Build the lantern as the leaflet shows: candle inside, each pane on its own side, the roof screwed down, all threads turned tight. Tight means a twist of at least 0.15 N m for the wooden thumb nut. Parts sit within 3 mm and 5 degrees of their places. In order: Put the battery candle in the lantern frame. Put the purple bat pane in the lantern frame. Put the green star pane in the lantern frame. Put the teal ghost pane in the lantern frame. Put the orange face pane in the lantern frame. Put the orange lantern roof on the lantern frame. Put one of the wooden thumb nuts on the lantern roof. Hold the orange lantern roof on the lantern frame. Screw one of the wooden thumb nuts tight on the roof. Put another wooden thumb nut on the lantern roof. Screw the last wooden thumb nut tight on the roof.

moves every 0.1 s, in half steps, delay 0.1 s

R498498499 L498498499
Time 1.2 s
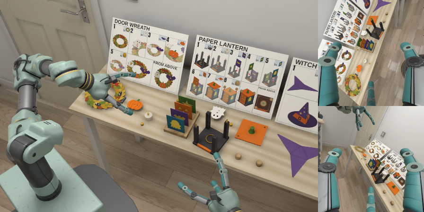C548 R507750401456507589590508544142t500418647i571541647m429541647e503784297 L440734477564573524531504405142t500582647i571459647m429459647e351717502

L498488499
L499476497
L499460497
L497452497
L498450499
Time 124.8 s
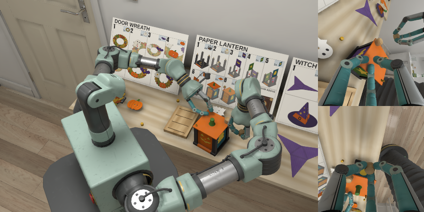C548 R547784469500600499427500432018t500481646i512508646m485509646e548720398 L520793505560552439537415463013t500515647i512493647m487493647e416749547

R394488547501450503500
R394490547499448502500
R391492548500448500500
R394496547500448500500
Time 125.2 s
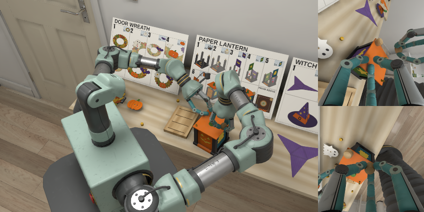C548 R530783476500600499449499414018t500481646i512507646m485508646e543718406 L520793505560552439537415463013t500515647i512493647m487493646e416749547

R395498545500450500500
R405498541502454501500i483486489
R415498536502460501500
R434498529502468501500e467506543
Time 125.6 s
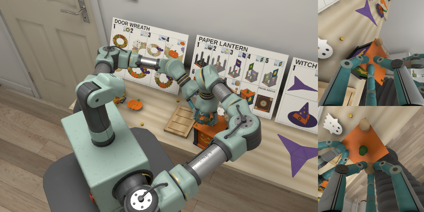C548 R514783484500600499473499404018t500481646i513507646m485508646e537717416 L520793505560552439537415463013t500515647i512493646m487493646e416749547

R450498520500478500500e473510534
R469498511500486500500e483508521
Ri483486488m516487489
hold
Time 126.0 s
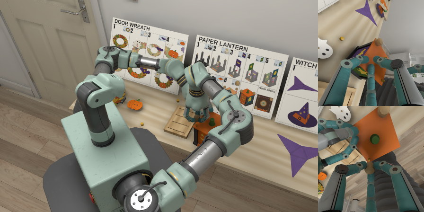C548 R506783487500600500486500401018t500480646i513507646m485508646e532718422 L520793505560552439537415463013t500515647i512493647m487493646e416749547

hold
Lm497490503
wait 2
R501514498
R500532500500502500500i484486489m516487490 Li505492503
R500542500
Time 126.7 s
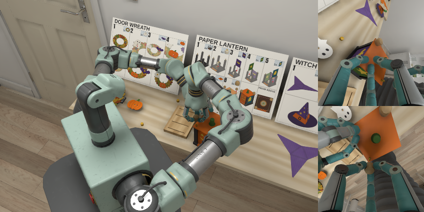C548 R506783487500600500486500401018t500480646i512507646m485508646e532718422 L520793505560552439537415463013t500515647i513493647m488493647e416749547

R500542500
R500534500
R499526497
R499516497 Lm496490503
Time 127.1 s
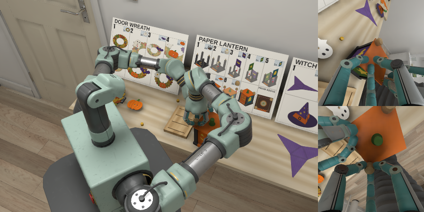C548 R506790488500600499485499401018t500480646i512507646m485508646e532723423 L520793505560552439537415463013t500515647i513493647m488493647e416749547

hold
hold
hold
Rt500518491i485485489
